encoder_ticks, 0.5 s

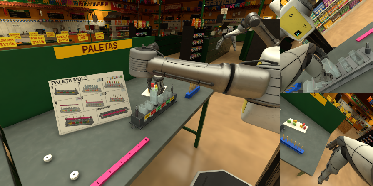R joints -22 80 67 126 95 -98 23, 371 -564 1152, 0 0 -100, 100 0 0, 104, tips 9 -10 133, 25 112 135, 7 113 135, -11 113 131. L joints 88 41 -75 87 129 -104 -112, 572 108 958, 0 0 -100, 100 0 0, 49, tips 13 -16 134, 25 -81 135, 7 -81 135, -11 -47 60. Torso joints 661. Base. Camera 122 742 1328, 60 -67 -44, -75 -67 -1
1799,2955,2805,3483,3126,936,2313,104,9,-10,133,25,112,135,7,113,135,-11,113,131,3052,2510,1196,3038,3518,860,771,49,13,-16,134,25,-81,135,7,-81,135,-11,-47,60,661,0,0,2048

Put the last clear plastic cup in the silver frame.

1799,2955,2805,3483,3126,936,2313,104,9,-10,133,25,112,135,7,113,135,-11,113,131,3047,2510,1196,3046,3515,867,775,34,12,-29,132,25,-76,135,7,-74,133,-11,-46,60,661,0,0,2048
